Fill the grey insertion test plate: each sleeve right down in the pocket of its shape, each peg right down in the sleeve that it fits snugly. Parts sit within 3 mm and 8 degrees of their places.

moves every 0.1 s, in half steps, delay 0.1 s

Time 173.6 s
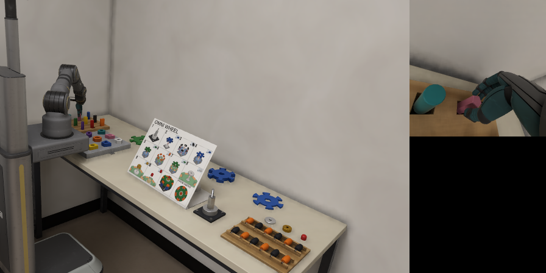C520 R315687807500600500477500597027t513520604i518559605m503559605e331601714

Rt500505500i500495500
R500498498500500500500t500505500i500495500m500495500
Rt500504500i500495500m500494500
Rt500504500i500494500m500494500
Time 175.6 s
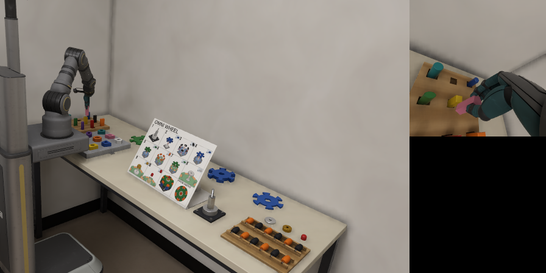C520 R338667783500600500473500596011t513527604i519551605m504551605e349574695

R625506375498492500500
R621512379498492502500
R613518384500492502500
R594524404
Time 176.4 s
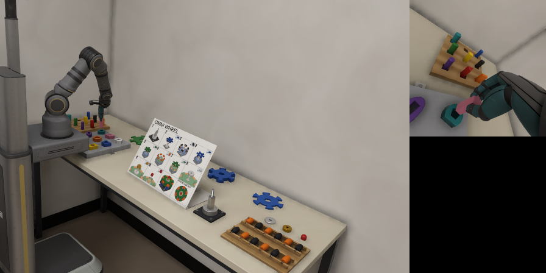C520 R365673754499600500468500595011t513527604i519551605m504551605e372571674

Rt502516495
hold
hold
R502500500
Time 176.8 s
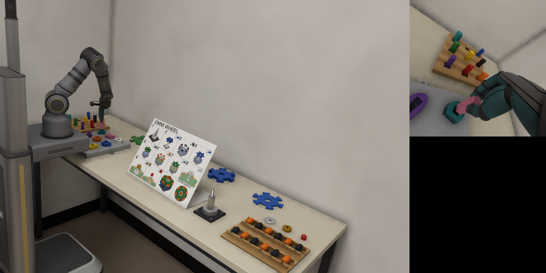C520 R365674754500600499467501594011t513527604i518550605m504551605e373572674

R502502500
R504506500500498502500
R504508500500498504500
R504508500500496504500
R504510500
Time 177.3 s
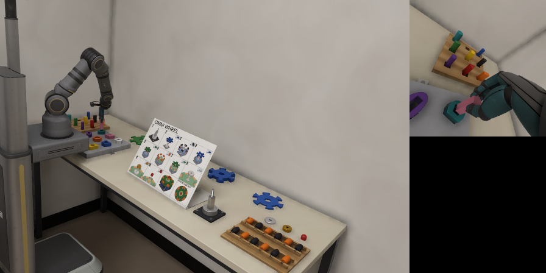C520 R366675754498600499466500594011t513527604i518550605m504551605e375573675

R502512500
R502514500
R502514500
R500514500
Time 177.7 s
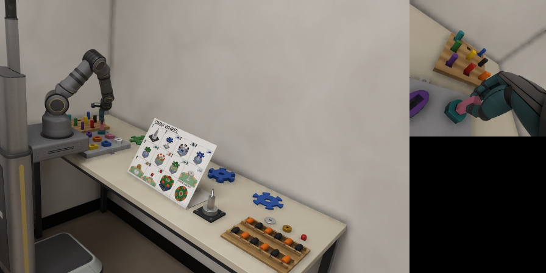C520 R366676754498600499465500594011t513527604i518550605m504551605e376574675

R500514498
R500514498
R502514498
R502514500
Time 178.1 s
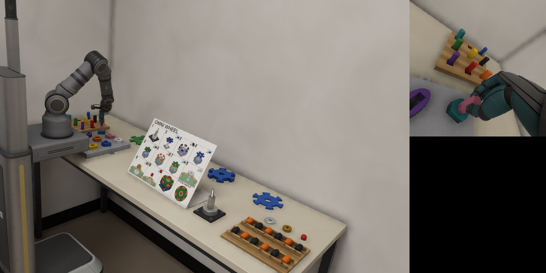C520 R366679754498600499465500594011t513527604i518550605m504551605e378576676

R502514500
R500514500
R500516500
R500516500
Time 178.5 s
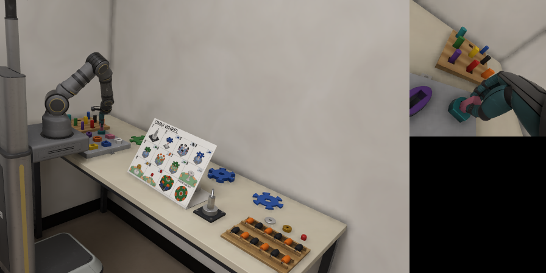C520 R366681754498600499465500594011t513527604i519550605m504551605e380578677

R502514500
R502514498
R502514498
R500514500
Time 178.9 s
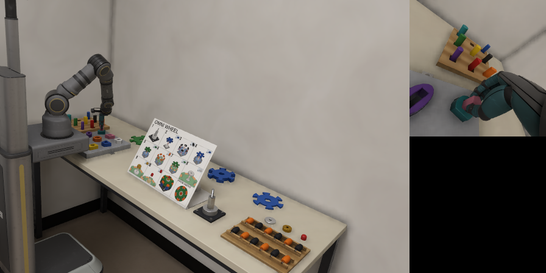C520 R366684754498600499465500594011t513527604i519550605m504551605e381580677

R500514500
R500510500
hold
Rt503517494m500494498
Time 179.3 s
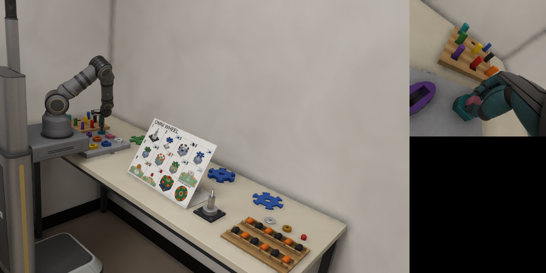C520 R366686754498600499465500594011t513527604i519550605m504551605e383581678

hold
hold
Rt501508498i499494498m500497499
R502500500t499500500i500499500m501500500
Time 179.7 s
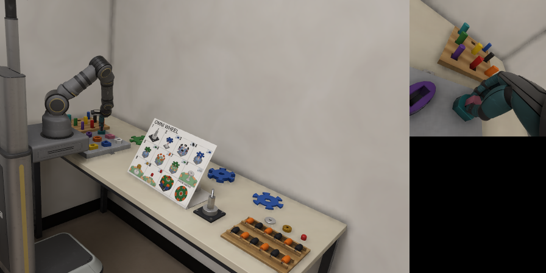C520 R366686754498600499465500594013t513526605i518551605m504551605e383581678

R502498500t500499500i500501500m500501500
Rt500499500i500502500m500502500
R500498498t500498500i500502500m500502500
R500492498t500498500i500503500m500503500
R500472500t500492500i500509500m500509500
R502452506500502500500t500498500i499502500m500502500
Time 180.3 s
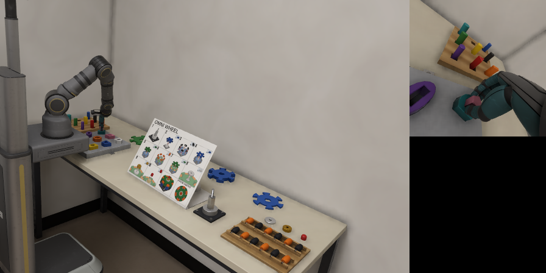C520 R366686754498600499465500594017t513524605i519554606m504553606e382581678

R505446524500506500500t500495500i499506500m500506500
R506450548500512500500t499495500i499505500m500506500
R501464584500526500500
R490474610500540498500
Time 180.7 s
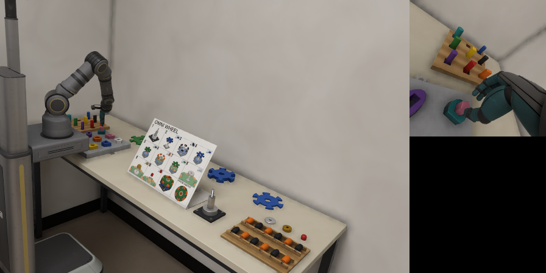C520 R367677758498600499469500595032t513517605i518562606m504562606e375576680

R463482613500550498500
R442486600500556496500t500499500
R417490577500554496500
R398494554500550496500
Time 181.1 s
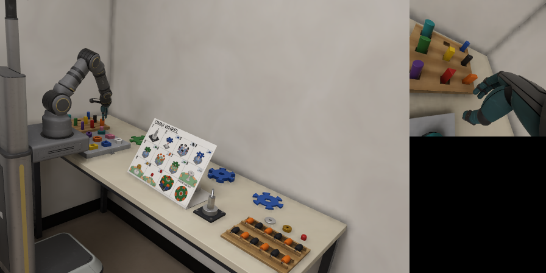C520 R361675775498600498495502600036t512515605i517563606m504564606e356575694

R399502534502540496500
R417516517504528496500
R448522506
R476518501502508498500
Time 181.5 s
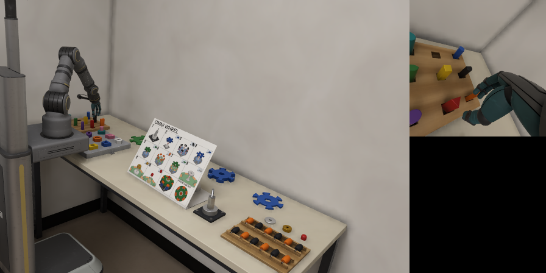C520 R347676781499600499515501599037t513515605i517563606m504564606e337576698

hold
hold
hold
hold
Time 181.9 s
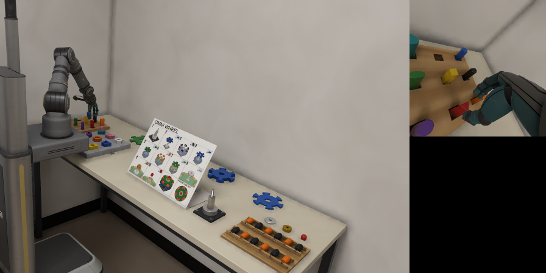C520 R344678781500600500519500598037t513515605i517563606m504564606e332577699

R500518500t500504500i500496500m500496500
R500538500t500503500i500498500m500499500
R500550500500502500500t501508499i500494499m500497499
R502548500t500501500i500498500m500499500
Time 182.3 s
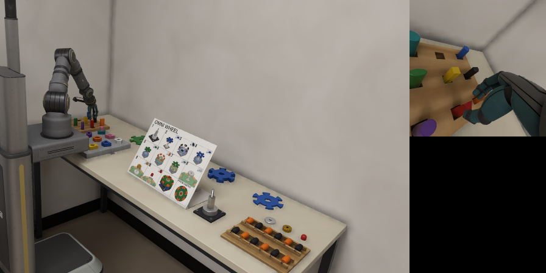C520 R344681781500600500519500598032t513517605i517561606m504562606e332579700

R502532500t500506499i500495499m500497499
Rt499500500i501500500m500498500
Rt500503500i500498500
R502500498t500499500i500501500m500499500
